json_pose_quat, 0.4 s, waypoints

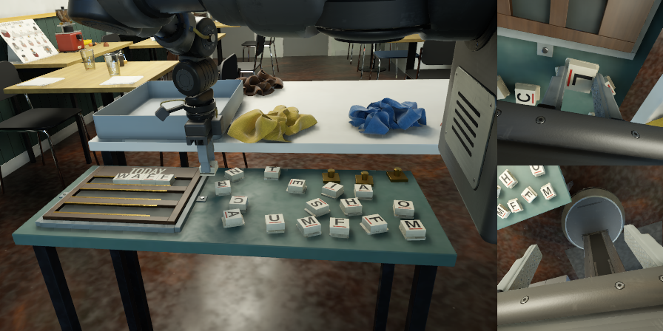R 315 43 330, 0 0 -100, 0 -100 0, 110. L 467 583 70, 8 0 -100, 99 9 8, 33. Base. Camera -294 274 437, 87 24 -42, 25 -97 -5
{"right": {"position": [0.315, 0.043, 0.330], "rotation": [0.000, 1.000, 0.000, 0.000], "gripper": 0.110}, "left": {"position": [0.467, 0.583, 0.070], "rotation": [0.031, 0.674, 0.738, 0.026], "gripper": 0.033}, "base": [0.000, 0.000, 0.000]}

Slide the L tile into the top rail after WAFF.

{"right": {"position": [0.315, 0.042, 0.330], "rotation": [0.001, 1.000, 0.000, 0.000]}, "left": {"position": [0.457, 0.650, 0.059], "rotation": [0.044, 0.667, 0.742, 0.045], "gripper": 0.023}}
